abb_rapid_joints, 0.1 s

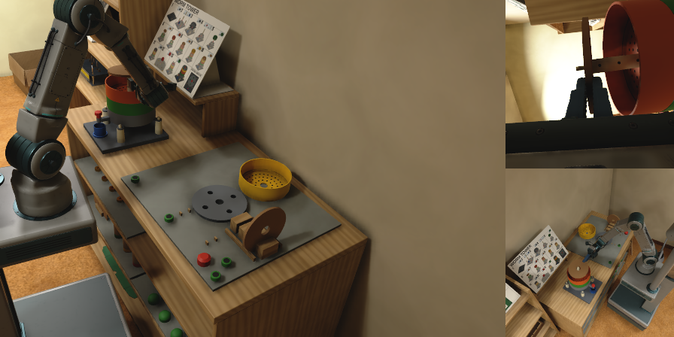R joints -29 23 -10 126 106 75 -58, 433 362 274, 1 99 -14, 0 -14 -99, 7. Torso joints 447. Camera 21 -1099 942, 45 69 -57, 87 -48 11
MoveAbsJ [-29.4,22.7,-9.8,126.0,105.7,75.2,-58.4], vmax, fine, tool0;
g_MoveTo 7.2;
Set_torso [447.2];

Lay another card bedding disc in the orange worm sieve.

MoveAbsJ [-31.7,21.5,-10.9,124.8,100.3,66.1,-53.7], vmax, fine, tool0;
g_MoveTo 22.2;
